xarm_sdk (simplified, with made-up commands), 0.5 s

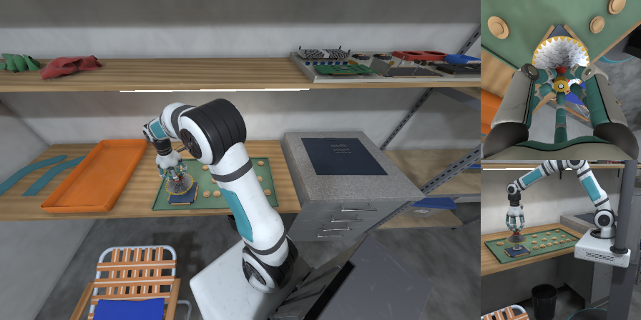R 598 95 179, 0 0 -100, -69 73 0, 34, tips 0 -25 147, 23 -8 146, 15 21 147, -15 20 147, -24 -8 147. Base. Camera 8 139 781, 57 -42 -71, -59 -81 0
arm.set_servo_cartesian([598.0, 95.4, 179.2, -180.0, -0.2, -136.5])
arm.set_gripper_position(185)
arm.move_thumb(0.0, -24.9, 146.9)
arm.move_index(23.1, -7.6, 146.4)
arm.move_middle(15.0, 20.5, 146.5)
arm.move_ring(-14.9, 20.3, 146.8)
arm.move_little(-23.7, -7.9, 146.9)
base.move(0.0, 0.0, 0.0)

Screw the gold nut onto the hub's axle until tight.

arm.set_servo_cartesian([597.7, 95.6, 179.1, -180.2, -0.1, -95.0])
arm.set_gripper_position(43)
arm.move_thumb(0.0, -17.0, 147.0)
arm.move_index(15.5, -5.1, 146.4)
arm.move_middle(9.8, 13.5, 146.8)
arm.move_ring(-9.2, 12.7, 147.0)
arm.move_little(-14.1, -4.7, 147.2)
base.move(0.1, 0.0, 0.0)
